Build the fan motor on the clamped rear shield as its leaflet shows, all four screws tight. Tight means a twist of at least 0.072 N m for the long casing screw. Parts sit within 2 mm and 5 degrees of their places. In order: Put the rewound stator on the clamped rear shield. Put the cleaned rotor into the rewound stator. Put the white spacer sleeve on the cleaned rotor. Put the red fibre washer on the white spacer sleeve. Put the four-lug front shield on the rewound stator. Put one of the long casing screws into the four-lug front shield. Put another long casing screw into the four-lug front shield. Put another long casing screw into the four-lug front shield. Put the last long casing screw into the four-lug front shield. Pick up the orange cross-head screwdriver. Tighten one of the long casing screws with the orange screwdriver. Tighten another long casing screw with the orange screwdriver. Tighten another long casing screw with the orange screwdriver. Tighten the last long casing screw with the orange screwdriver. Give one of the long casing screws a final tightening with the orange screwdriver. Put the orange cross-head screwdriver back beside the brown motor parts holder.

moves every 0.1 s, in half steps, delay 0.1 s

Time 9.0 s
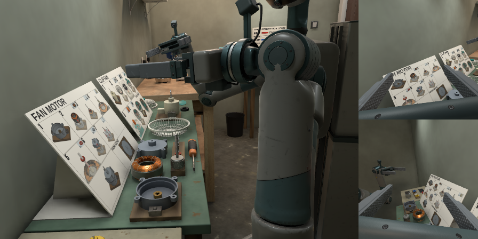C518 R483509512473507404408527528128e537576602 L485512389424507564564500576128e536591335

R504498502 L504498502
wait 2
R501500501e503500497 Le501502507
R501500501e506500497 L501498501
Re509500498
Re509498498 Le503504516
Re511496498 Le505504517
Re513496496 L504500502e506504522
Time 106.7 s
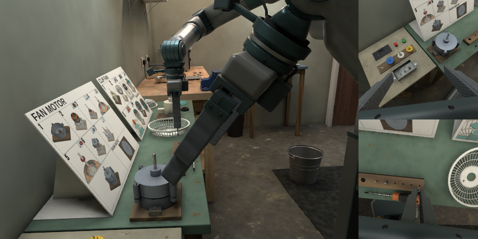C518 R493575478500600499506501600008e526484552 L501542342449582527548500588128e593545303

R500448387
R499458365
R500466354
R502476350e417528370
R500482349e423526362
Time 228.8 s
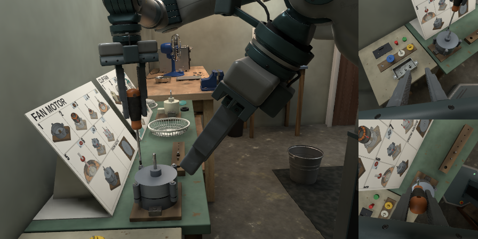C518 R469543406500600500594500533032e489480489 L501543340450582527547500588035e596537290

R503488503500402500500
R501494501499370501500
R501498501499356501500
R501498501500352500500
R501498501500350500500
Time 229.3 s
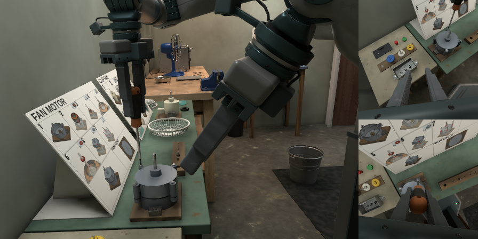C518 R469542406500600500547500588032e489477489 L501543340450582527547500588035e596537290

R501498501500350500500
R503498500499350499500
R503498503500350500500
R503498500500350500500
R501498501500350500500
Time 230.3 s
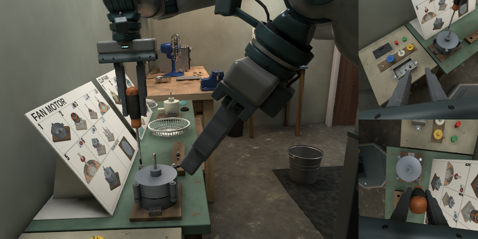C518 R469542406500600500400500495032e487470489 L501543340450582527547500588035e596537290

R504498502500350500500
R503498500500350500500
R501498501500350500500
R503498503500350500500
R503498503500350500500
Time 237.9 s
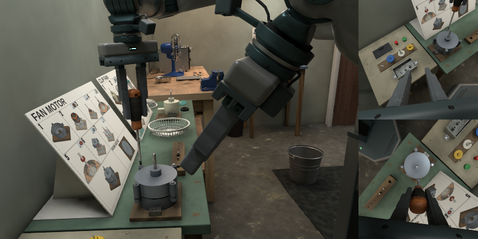C518 R469544406500600500410500456032e487470489 L501543340450582527547500588035e596537290

R503504503499654501500
R503504503499652501500
R503504503500652500500
R503504503500652500500
R503504503500652500500e504518502
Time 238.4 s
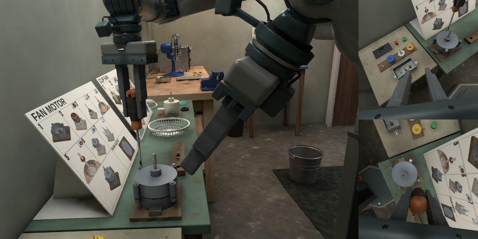C518 R469544406500600500418500557032e488474489 L501543340450582527547500588035e596537290

R503504503500654500500
R503504503500654500500
R503504503500654500500
R503504503500652500500
R503504503500652500500
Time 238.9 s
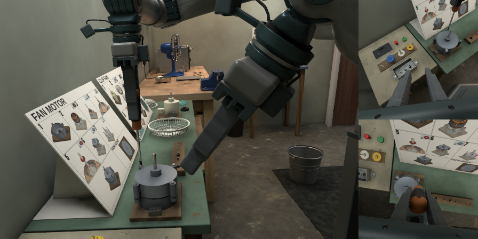C518 R469544406500600500510500599032e489477489 L501543340450582527547500588035e596537290

R503504503500652500500
R503504503499650501500
R503504503499616501500
hold
hold
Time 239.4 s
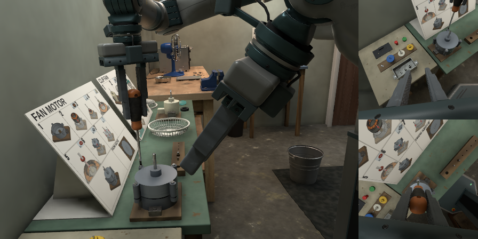C518 R469544406500600500590500543032e490482489 L501543340450582527547500588035e596537290

R501502501500510500500
hold
hold
hold
R503496503499494501500
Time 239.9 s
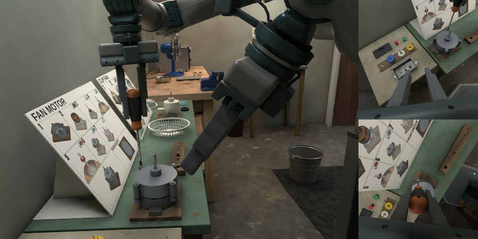C518 R469544406500600501595500532032e490483488 L501543340450582527547500588035e596537290

R503488503499482501500
R503488503499442499500
R503488503499402499500
R501494501500370500500
R501496501499356501500
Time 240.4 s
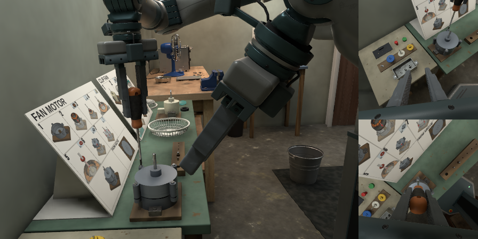C518 R469542406500600500578500562032e490481489 L501543340450582527547500588035e596537290

R501498501500352500500
R500498503500350500500
R501498501500350500500
R501498501500350500500
R501498501500350500500
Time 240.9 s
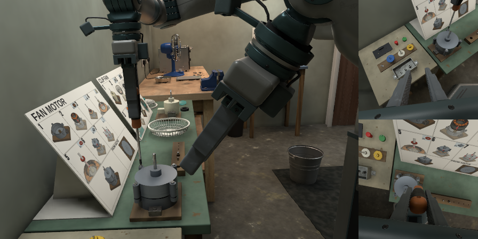C518 R469543406500600500486500599032e489477489 L501543340450582527547500588035e596537290

R501496501499350501500
R503498503500350500500
R504498502500350500500
R503498500500350500500
R503498500499350499500e496480496
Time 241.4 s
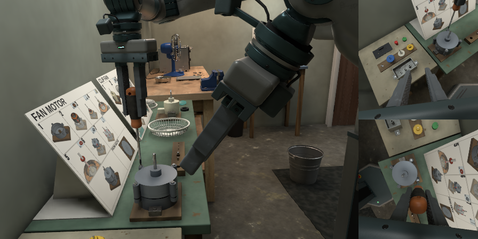C518 R469542406499600500407499536032e488473489 L501543340450582527547500588035e596537290

R503498500499350499500
R503498503500350500500
R503498503500350500500
R503498503500350500500
R503498503500350500500
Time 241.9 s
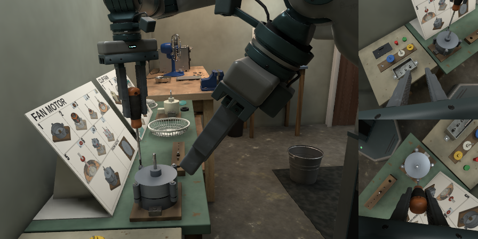C518 R469543406500600500423500437032e487469489 L501543340450582527547500588035e596537290

R503498503500350500500
R503498503500350500500
R503498503500350500500
R501500501500354500500
R501504501500394500500
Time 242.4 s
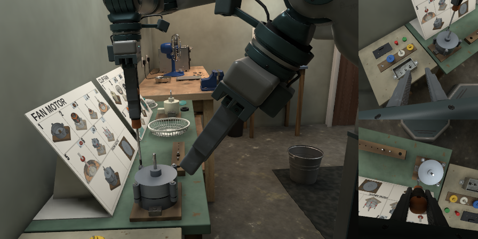C518 R469543406500600500517500401032e487467489 L501543340450582527547500588035e596537290

R501508501500450500500
R503508503501526501500
R504504502501586501500e500506497
R503504503499626501500
R501504501500644500500
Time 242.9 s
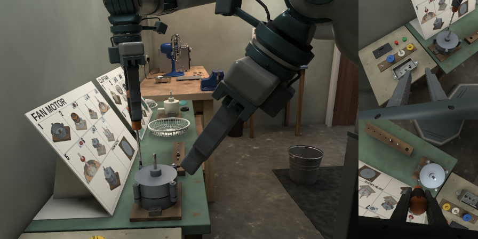C518 R469544406500600500524500403032e487467489 L501543340450582527547500588035e596537290

R501504501500650500500
R501504501500652500500
R503504503499654501500
R503504503499654501500
R501504504499654501500
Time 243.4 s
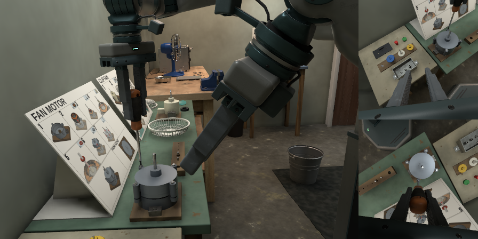C518 R469544406500600500428500430032e487469489 L501543340450582527547500588035e596538290

R500504503500652500500
R500504503500652500500
R501504504500652500500
R503504503500654500500e504518502
R503504503499654501500
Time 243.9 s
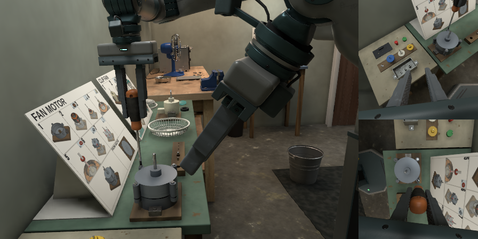C518 R469544406500600500404500529032e488473489 L501543340450582527547500588035e596538290

R503504503499654501500
R503504503500652500500
R503504503500652500500
R503504503500652500500
R503504503500652500500
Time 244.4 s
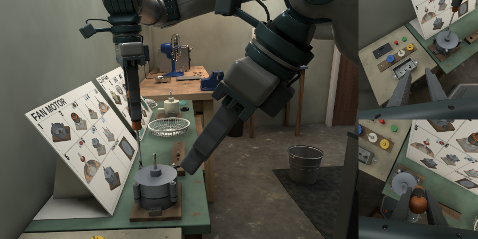C518 R469544406500600500478500598032e489476489 L501543340450582527547500588035e596537290

R503504503499654501500
R503504503499654501500
R503504503499654501500
R503504503500650500500
R503504503499614499500e506520497
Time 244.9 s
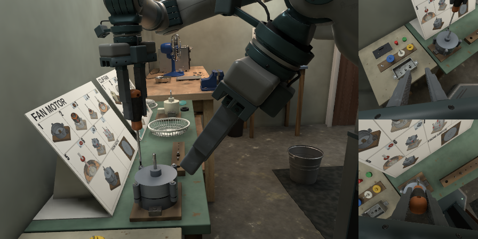C518 R469544406499600500575500566032e490482489 L501543340450582527547500588035e596537290

R503504503499568499500
hold
hold
hold
hold
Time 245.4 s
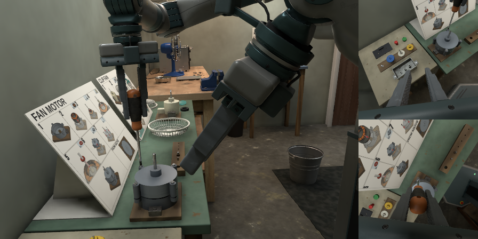C518 R469544406500600500595500532032e491484488 L501543340450582527547500588035e597537290

R503496503500496500500
R503488503500484500500
R503488503500444500500
R501488501500402500500
R501494501500368500500
R501496501500356500500
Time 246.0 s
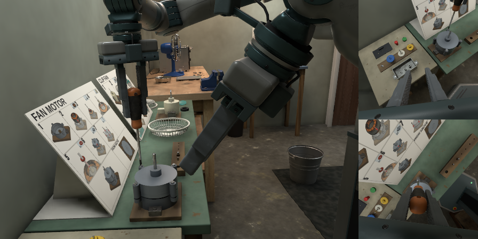C518 R469543406500600500584500554032e490482489 L501543340450582527547500588035e597537290

R500496503499352499500
R501498501499350499500
R501498501500350500500
R501498501499350501500
R504498502499350501500
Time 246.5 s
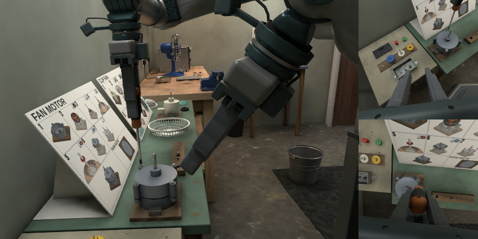C518 R469543406500600500496500600032e489477489 L501543340450582527547500588035e597537290

R501498501500350500500
R501498501500350500500
R501498501500350500500
R503498500499350499500
R504498502500350500500
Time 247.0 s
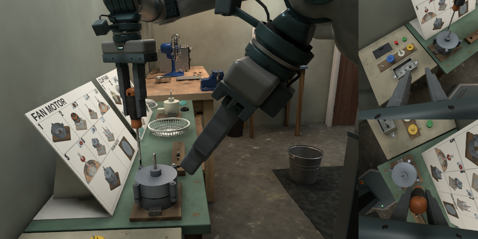C518 R469543406500600500411500546032e488473489 L501543340450582527547500588035e597537290

R504498502500350500500
R503498503500350500500
R501498501500350500500
R503498503500350500500
R501498501500350500500
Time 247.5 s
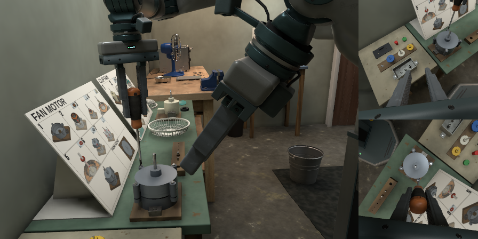C518 R469543406500600500416500445032e488470489 L501543340450582527547500588035e597537290

R503498503500350500500
R503498503500350500500
R503498503500350500500
R503498503500354500500
R503504503500394500500
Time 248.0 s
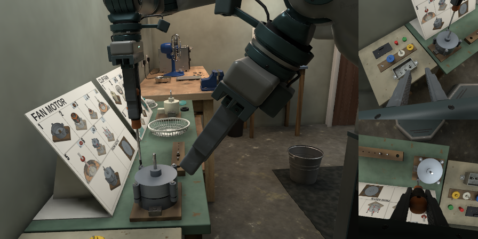C518 R469543406500600500506500400032e487467489 L501543340450582527547500588035e597537290

R501508501500450500500
R503508500500526500500
R503506500500586500500e500506497
R501504501500626500500
R501504501500644500500
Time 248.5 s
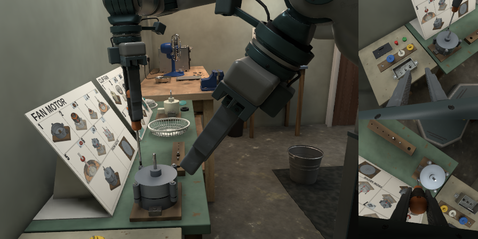C518 R469544406500600500532500405032e487467489 L501543340450582527547500588035e597537290

R501504501500650500500
R503504503500652500500
R503504503499654501500
R503504503499654501500
R503504503500654500500
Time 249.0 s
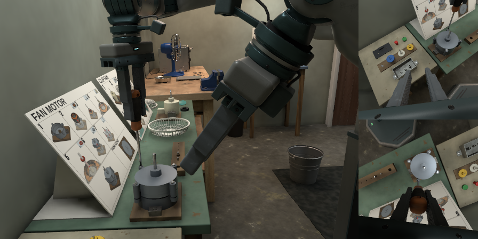C518 R469544406500600500436500423032e487469489 L501543340450582527547500588035e596538290

R501504501500652500500
R501504501500652500500
R501504504500652500500
R501504504499652501500
R501504504499654501500
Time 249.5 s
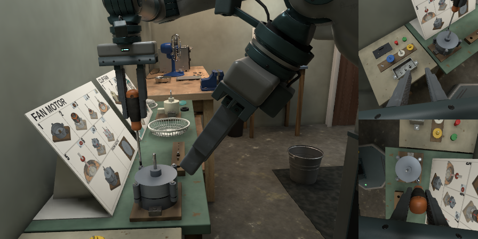C518 R469544406500600500402500518032e488473489 L501543340450582527547500588035e596538290

R503504503500654500500
R503504503500654500500
R503504503500652500500
R503504503500652500500
R503504503500652500500e506522500
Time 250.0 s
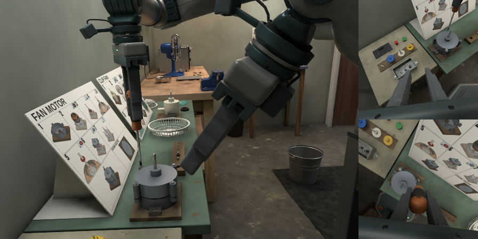C518 R469544406500600500468500595032e489478489 L501543340450582527547500588035e596538290

R503504503499654501500
R503504503499654501500
R503504503499654501500
R503504503500650500500
R503504503500614500500
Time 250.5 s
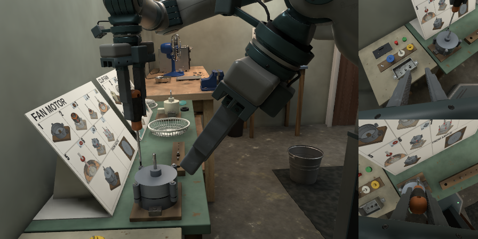C518 R469544406500600500568500574032e490482488 L501543340450582527547500588035e596538290

R503504503500568500500
hold
hold
hold
hold
